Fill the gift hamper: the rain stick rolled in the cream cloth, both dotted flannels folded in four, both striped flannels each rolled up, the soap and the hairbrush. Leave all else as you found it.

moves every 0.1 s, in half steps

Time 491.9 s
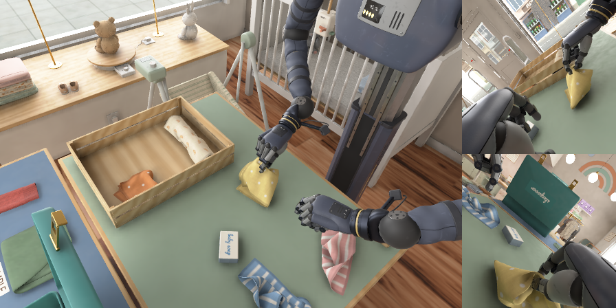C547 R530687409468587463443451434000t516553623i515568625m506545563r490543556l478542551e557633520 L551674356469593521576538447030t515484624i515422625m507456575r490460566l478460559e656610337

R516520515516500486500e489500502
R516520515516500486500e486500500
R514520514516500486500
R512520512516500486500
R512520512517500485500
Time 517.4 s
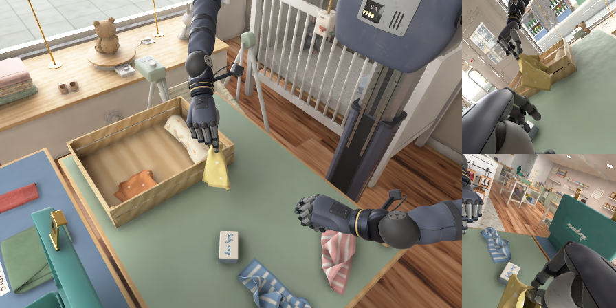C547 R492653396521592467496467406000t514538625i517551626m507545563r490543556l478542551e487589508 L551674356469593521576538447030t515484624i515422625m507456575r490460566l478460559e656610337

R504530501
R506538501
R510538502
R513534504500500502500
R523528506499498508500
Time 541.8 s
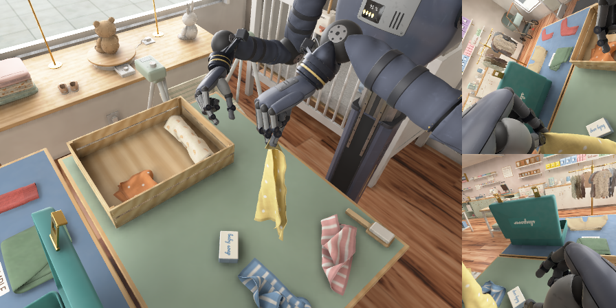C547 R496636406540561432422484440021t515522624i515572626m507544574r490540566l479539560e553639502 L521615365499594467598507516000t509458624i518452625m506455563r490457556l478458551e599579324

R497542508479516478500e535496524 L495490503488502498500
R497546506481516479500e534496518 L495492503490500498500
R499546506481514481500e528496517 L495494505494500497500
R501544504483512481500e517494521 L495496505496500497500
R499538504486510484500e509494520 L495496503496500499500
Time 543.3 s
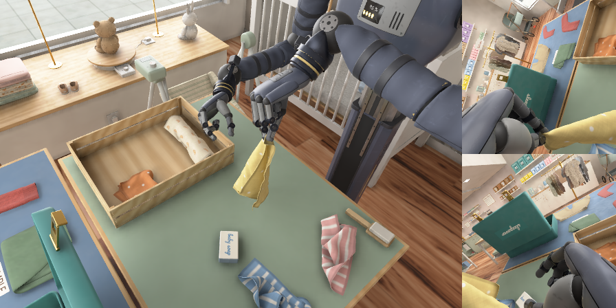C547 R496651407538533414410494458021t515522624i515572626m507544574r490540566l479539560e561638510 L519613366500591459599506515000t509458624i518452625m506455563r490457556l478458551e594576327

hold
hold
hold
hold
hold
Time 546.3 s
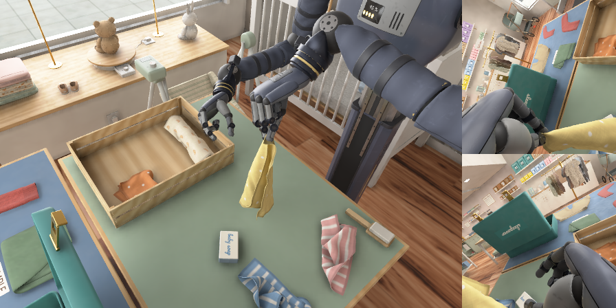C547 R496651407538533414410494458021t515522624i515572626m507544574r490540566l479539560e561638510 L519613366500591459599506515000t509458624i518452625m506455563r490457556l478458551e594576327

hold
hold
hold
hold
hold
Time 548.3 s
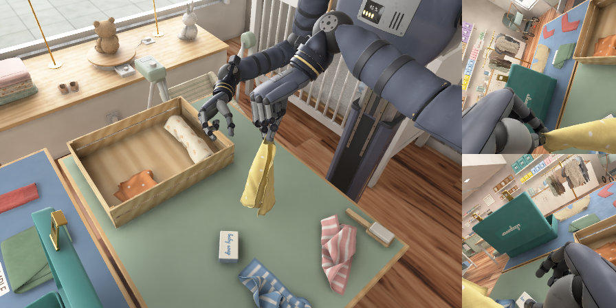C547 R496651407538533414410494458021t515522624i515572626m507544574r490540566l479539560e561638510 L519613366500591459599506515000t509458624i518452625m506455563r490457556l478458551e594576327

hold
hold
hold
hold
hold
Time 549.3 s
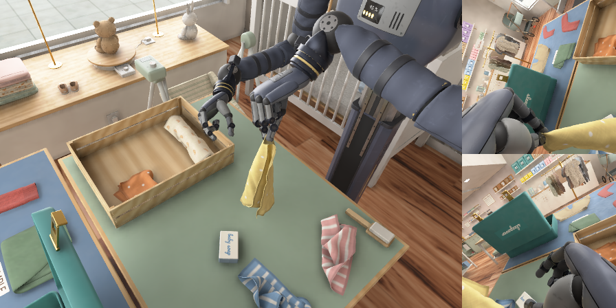C547 R496651407538533414410494458021t515522624i515572626m507544574r490540566l479539560e561638510 L519613366500591459599506515000t509458624i518452625m506455563r490457556l478458551e594576327

hold
hold
hold
hold
hold
hold
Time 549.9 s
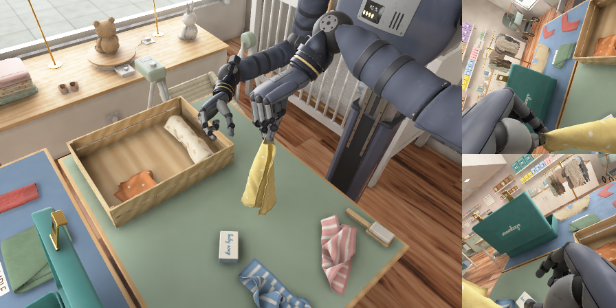C547 R496651407538533414410494458021t515522624i515572626m507544574r490540566l479539560e561638510 L519613366500591459599506515000t509458624i518452625m506455563r490457556l478458551e594576327

hold
hold
hold
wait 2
R501498496i500498499 L500500500500504500500
R501498492500498500500t501505500i501493499m500500499l500500499 L502500500500510500500
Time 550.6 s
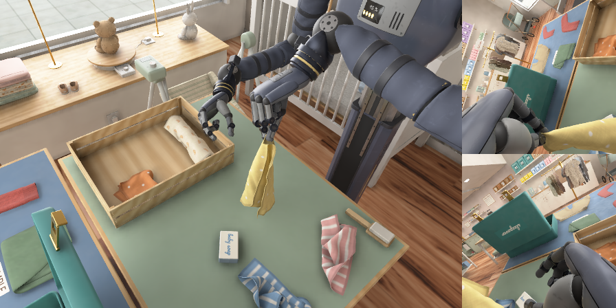C547 R496651407538533414410494458021t515522624i515571625m507544574r490540566l479539560e561638509 L519613366500591459599506514000t509458624i518452625m506455563r490457556l478458551e594576327

R500498488502496500500t500503500i500497500m499500500l501500500 L502498500500516500500
R501500484504494501500t500505499i500496499l500500499 L502498500500520500500
R503498482504492501500t501512497i501489497m500500498r500500497l500500498 L504498501500524500500
R501498480504492499500t500501500i500498500m500500501r500500501l500499500 L504500501500528500500t508478492
R501498480504494499500t500505499i500495499m500500499r500500499l500500499 L504500501500528500500
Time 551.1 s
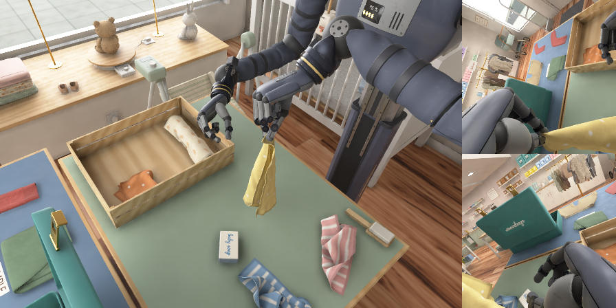C547 R496651403542535416412495453006t516531622i516561623m506544573r490540564l479539558e556638508 L519612367493591460600506497000t509457624i518452625m506455563r490457556l478458551e600576323

R504498478504494501500t499493502i499507502m500500502r500500502l500500501 L504500501500528500500
R503498480504492501500r500500501 L504500501502528500500
R501498480506492501500 L502498498502528500500
R501498480506492501500 L502498498500528500500
R502498478504492501500 L502500500500528500500e528488488
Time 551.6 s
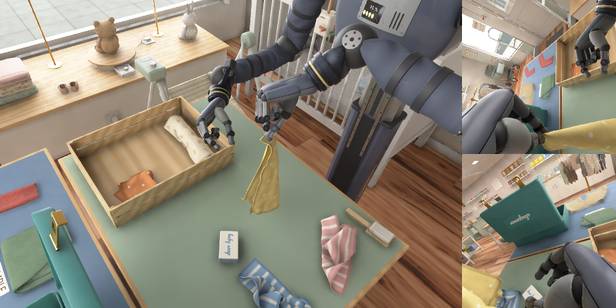C547 R497651398548539421415497447015t515525624i515568625m506543575r490540566l478539559e551639505 L520612367483591463596506472000t509457624i518452625m506455563r490457556l478458551e608575320

R502498478504492499500 L504500501500528500500
R502496478504494499500 L504500499500528500500
R501498480504494501500 L502500500502528500500
R503498480504492501500 L502498498502528500500
R503498480504492501500 L502498498500528500500
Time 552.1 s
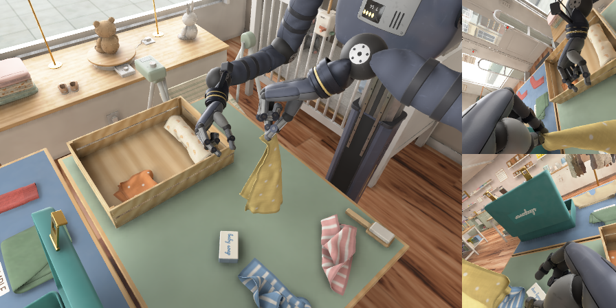C547 R498650392554542427419499441016t515525624i515568625m506544575r490540566l478539559e545638501 L520612367473591470584507446000t508456624i518452625m506455563r490457556l478458551e615572318

R501498480504492501500 L502500498500528500500
R502498478504492499500 L504500501500530500500
R502498478504494499500 L504500501500528500500
R502498478504494501500 L502500500500528500500
R501498480504492501500 L502500500500528500500t509479492
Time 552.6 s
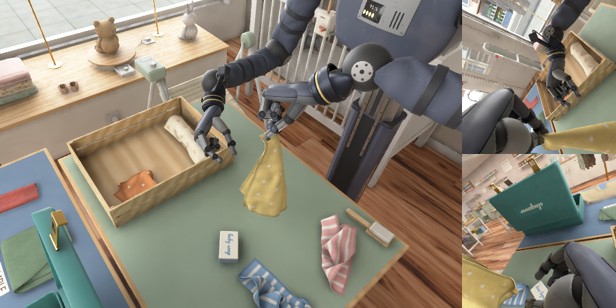C547 R499650386558544432424502436016t515525624i515568625m506544575r490540566l478539559e540638496 L520612367466591477567506426000t508456624i518453624m506455563r490457556l478458551e619569317

R501498480506492501500 L500498498502528500500
R501498480506492501500 L502498498502528500500e504494499
R502498478504494501500 L502498498500528500500
R501498480504494499500 L502500498500528500500
R503496480504494499500 L502500500500526500500
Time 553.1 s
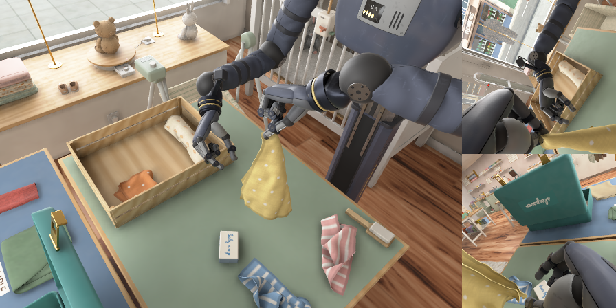C547 R499649381562547437428504431016t515525624i515568625m506544575r490540566l478539559e535638491 L521612367461591486548507412000t507456624i518454624m506455563r490457556l478458551e619569316

R503498482504494501500 L502500500500524500500
R502498486502494500500 L502500500500518500500
R502498490 L500500500500514500500
L500500500
hold
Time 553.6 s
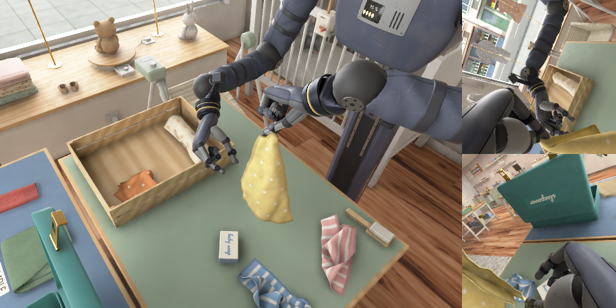C547 R500649378565548441431506428016t515525624i515568625m506544575r490540566l478539559e532637487 L521612367459591493532507405000t507449621i519464620m506454562r490457556l478458551e618571317

Li502507496
hold
hold
hold
hold
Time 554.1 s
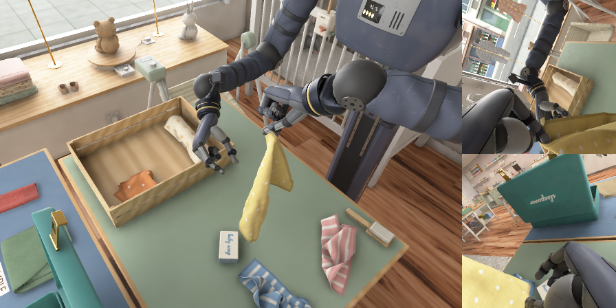C547 R500649378565548441431506428016t515525624i515568625m506544575r490540566l478539559e532637487 L521612367459591493532507405000t507448621i520465619m506454562r490457556l478458551e618571317

hold
hold
hold
hold
hold
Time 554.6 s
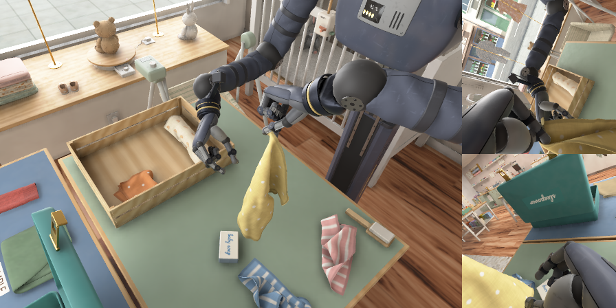C547 R500649378565548441431506428016t515525624i515568625m506544575r490540566l478539559e532637487 L521612367459591493532507405000t507448621i520465619m506454562r490457556l478458551e618571317

hold
hold
R500500500
hold
hold
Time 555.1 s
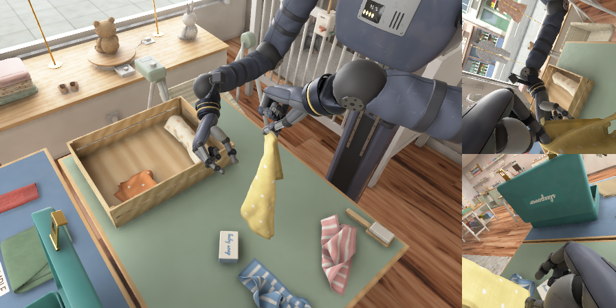C547 R500649378565548441431506428016t515525624i515568625m506544575r490540566l478539559e532637487 L521612367459591493532507405000t507448621i520465619m506454562r490457556l478458551e618571317

hold
hold
hold
hold
hold
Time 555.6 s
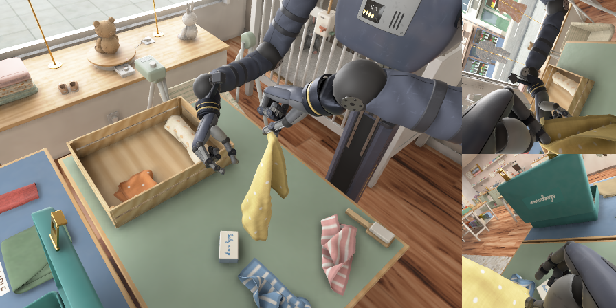C547 R500649378565548441431506428016t515525624i515568625m506544575r490540566l478539559e532637487 L521612367459591493532507405000t507448621i520465619m506454562r490457556l478458551e618571317

hold
hold
hold
hold
hold
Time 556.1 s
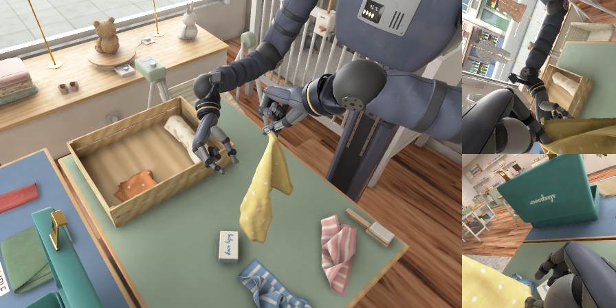C547 R500649378565548441431506428016t515525624i515568625m506544575r490540566l478539559e532637487 L521612367459591493532507405000t507448621i520465619m506454562r490457556l478458551e618571317

hold
hold
hold
hold
hold
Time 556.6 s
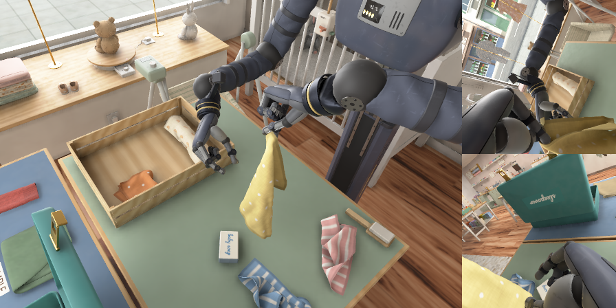C547 R500649378565548441431506428016t515525624i515568625m506544575r490540566l478539559e532637487 L521612367459591493532507405000t507448621i520465619m506454562r490457556l478458551e618571317

hold
hold
hold
hold
hold
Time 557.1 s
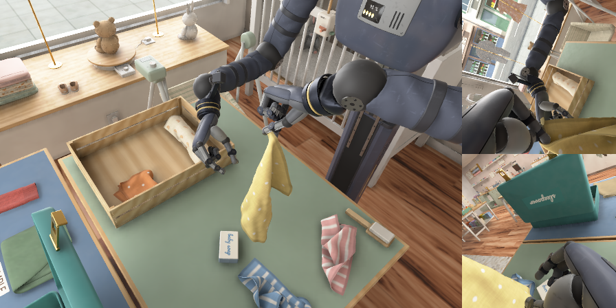C547 R500649378565548441431506428016t515525624i515568625m506544575r490540566l478539559e532637487 L521612367459591493532507405000t507448621i520465619m506454562r490457556l478458551e618571317

hold
hold
hold
hold
hold
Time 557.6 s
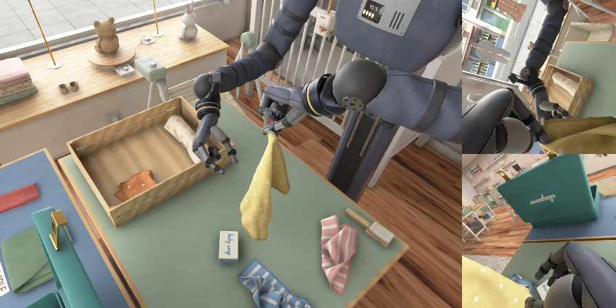C547 R500649378565548441431506428016t515525624i515568625m506544575r490540566l478539559e532637487 L521612367459591493532507405000t507448621i520465619m506454562r490457556l478458551e618571317

hold
hold
hold
hold
R502500502 L500500500500496500500
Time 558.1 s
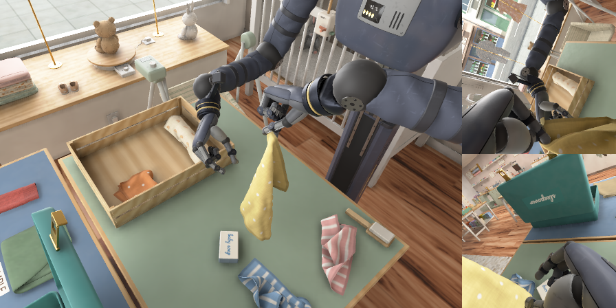C547 R500649378565548441431506428016t515525624i515568625m506544575r490540566l478539559e532637487 L521612367459591493532507405000t507448621i520465619m506454562r490457556l478458551e618571317

R501500504500502500500 L500500500500490500500
R503500507 L500498502500482500500
R507500509500504500500 L500498502500478500500e505480497
R506500511500506502500 L498500500498474500500
R506500513498506502500 L498500500498470500500
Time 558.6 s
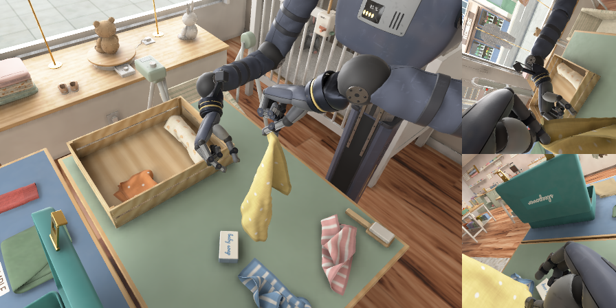C547 R501649379564548440429506430016t515525624i515568625m506544575r490540566l478539559e534638490 L521612367461591488544507411000t507448621i520465619m506454562r490457556l478458551e619567316

R506502513498506500500 L500498500500468500500
R506502511498506500500 L498498500500468500500
R506500511500506500500 L498500500500470500500
R506500511500506502500 L498500502500470500500
R508502513498506502500 L498500500500470500500
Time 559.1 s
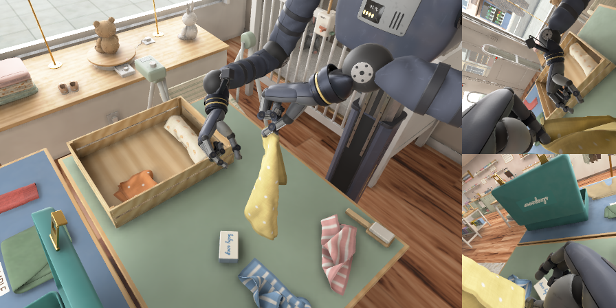C547 R502650383559548435425505434016t515525624i515568625m506544575r490540566l478539559e539638494 L520612367467591476570506429000t507448621i520465619m506454562r490457556l478458551e618567316

R508500511498504500500 L498498502500468500500
R506502511500504500500 L498498502500468500500
R506500511500506500500 L496498499500470500500
R506502513498506500500 L496498499500470502500
R506502513498506500500 L498500502500468502500
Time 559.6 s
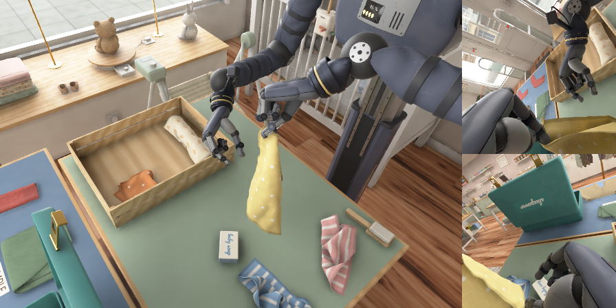C547 R504650386556547432422504438016t515525624i515568625m506544575r490540566l478539559e544639497 L520611366475591468587507451000t507448621i520465619m506454562r490457556l478458551e614569318

R506500511498506502500 L498500500500468500500
R508500511500506502500 L496498499500470500500
R508502511500506500500 L496498499500470500500
R506502511498506500500 L498500500500470500500e468498511
R506502513498506500500 L498500500500470498500
